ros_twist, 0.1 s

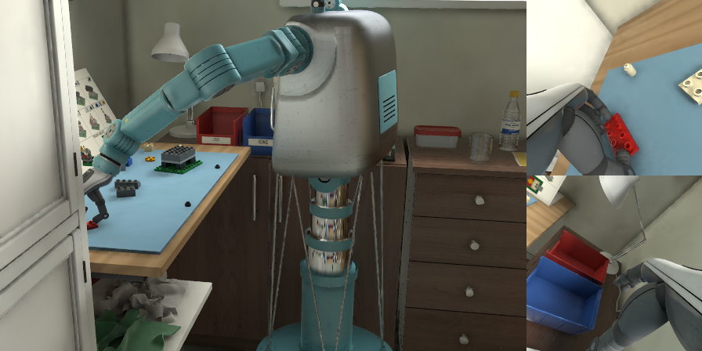R 300 -468 284, 0 0 -100, 100 0 0, 96, tips 15 -12 123, 21 106 124, 4 106 125. L 370 642 13, 0 0 -100, -47 -88 0, 33, tips 15 -14 109, 15 -80 110, 6 -43 74. Base. Camera -590 1696 557, 41 -86 -29, -90 -43 0

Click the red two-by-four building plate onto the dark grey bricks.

right_twist: {linear: {x: 0.000, y: 0.000, z: 0.000}, angular: {x: 0.00, y: 0.00, z: 0.00}}
right_gripper: {position: 0.096}
right_thumb: {thumb_x: 0.000, thumb_y: 0.000, thumb_z: 0.000}
right_index: {index_x: 0.000, index_y: 0.000, index_z: 0.000}
right_middle: {middle_x: 0.000, middle_y: 0.000, middle_z: 0.000}
left_twist: {linear: {x: 0.000, y: 0.000, z: 0.000}, angular: {x: 0.00, y: 0.00, z: 0.00}}
left_gripper: {position: 0.031}
left_thumb: {thumb_x: 0.009, thumb_y: -0.019, thumb_z: -0.022}
left_index: {index_x: 0.010, index_y: 0.032, index_z: -0.021}
left_middle: {middle_x: 0.000, middle_y: 0.000, middle_z: 0.000}
cmd_vel: {linear: {x: 0.000, y: 0.000}, angular: {z: 0.00}}
